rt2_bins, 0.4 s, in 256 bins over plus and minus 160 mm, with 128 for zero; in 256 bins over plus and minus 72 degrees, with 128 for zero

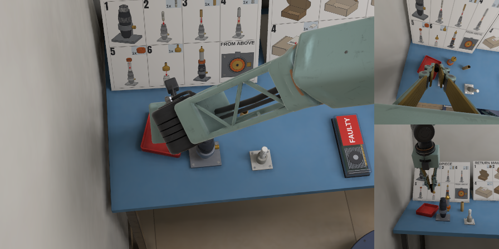R 751 -410 197, -1 -47 -88, -100 1 1, 14. Camera 792 142 1362, -5 -41 -91, -99 10 1

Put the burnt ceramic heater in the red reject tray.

0 148 120 93 100 128 128 255
